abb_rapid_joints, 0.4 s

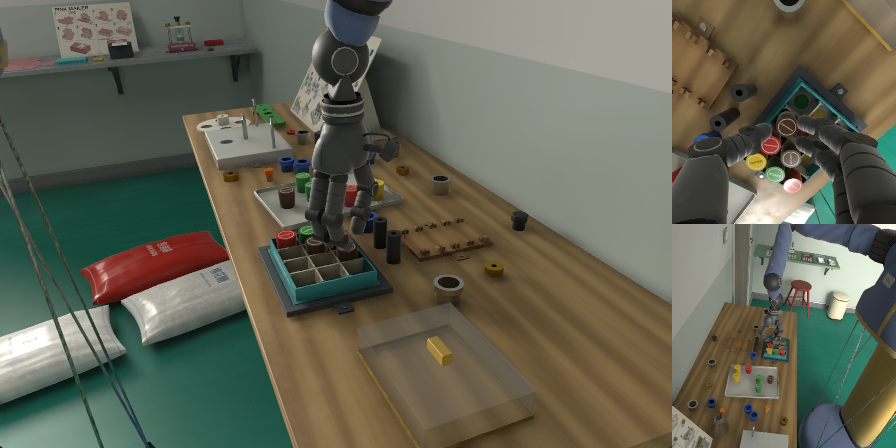R joints 89 56 -124 123 -60 -19 -46, 536 -334 74, 0 0 -100, -95 -31 0, 32, tips 0 -28 177, 15 26 178, -15 27 179. Torso joints 883. Camera 92 -931 460, 52 73 -45, 80 -60 -4
MoveAbsJ [89.4,56.0,-124.1,122.7,-59.9,-18.5,-46.2], vmax, fine, tool0;
g_MoveTo 31.8;
Set_thumb [0.0,-27.8,177.0];
Set_index [15.2,26.2,178.5];
Set_middle [-15.2,26.9,178.7];
Set_torso [883.5];

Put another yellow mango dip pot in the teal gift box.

MoveAbsJ [91.6,48.7,-121.7,119.4,-62.4,-13.7,-41.0], vmax, fine, tool0;
g_MoveTo 34.5;
Set_thumb [0.0,-29.4,177.0];
Set_index [15.2,27.7,178.5];
Set_middle [-15.2,27.5,177.7];
